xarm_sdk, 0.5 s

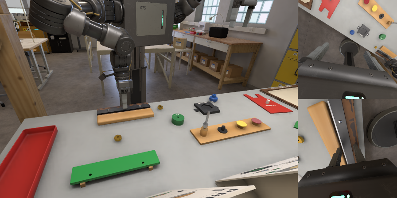R 370 -322 42, 15 -5 -99, -94 31 -16, 37. L 545 185 385, 0 0 -100, 0 -100 0, 110. Camera 930 -590 414, -70 52 -49, 58 81 3
right.set_servo_cartesian([369.9, -322.1, 42.3, -170.9, -0.1, -108.5])
right.set_gripper_position(287)
left.set_servo_cartesian([545.3, 185.3, 385.3, 180.0, 0.0, 0.0])
left.set_gripper_position(850)

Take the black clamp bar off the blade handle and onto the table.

right.set_servo_cartesian([370.3, -322.4, 28.2, -170.8, 0.0, -108.5])
left.set_servo_cartesian([545.6, 184.8, 385.1, 180.0, 0.0, 0.1])
